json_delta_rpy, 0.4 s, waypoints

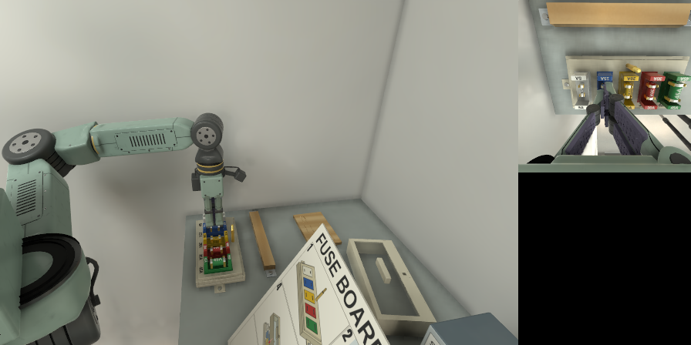R 575 176 70, 0 0 -100, -41 -91 0, 0. Base. Camera 317 -375 524, 52 72 -46, 81 -58 2

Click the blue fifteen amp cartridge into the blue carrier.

{"arm": {"position": {"x": 0.0, "y": 0.0, "z": -6.5}}, "base": {"forward": -0.1, "left": -0.2, "turn_left": 0.0}}
